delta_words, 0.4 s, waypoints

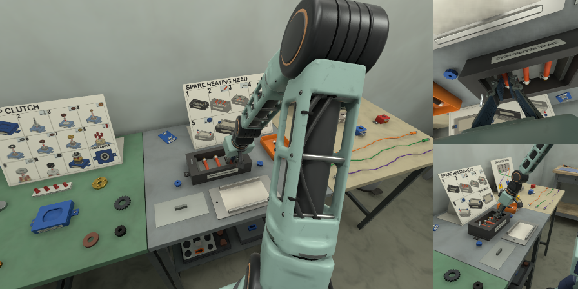R 58 610 579, -12 91 39, -96 0 -30, 13. Base. Camera 650, 0 67 74, 100 0 0

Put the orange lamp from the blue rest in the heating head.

R right 0 open 14 B500500500
